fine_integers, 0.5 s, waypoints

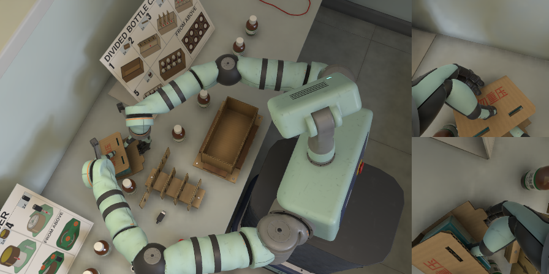R 616 119 32, 42 61 -67, -50 -46 -73, 49, tips 13 9 105, 18 70 105, 4 70 105. L 663 180 73, -3 -72 -70, -65 -51 56, 37, tips 12 -11 104, 17 -68 105, 4 -53 100. Base. Camera 215 419 1326, 14 -32 -94, -91 -41 0
61600,11921,3230,-21567,8481,-2245,4870,1272,858,10467,1756,6976,10519,353,7000,10499,66275,18028,7264,22096,-8295,3073,3699,1247,-1096,10441,1746,-6771,10512,425,-5338,10036,0,0,0

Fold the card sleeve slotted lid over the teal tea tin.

61764,11956,2639,-21664,8559,-2164,3445,1555,1972,10363,1767,7489,10517,317,7117,10502,66329,18015,6157,22127,-8288,3012,5920,1252,-1071,10420,1762,-6768,10522,-100,-9725,10370,34,-87,-4
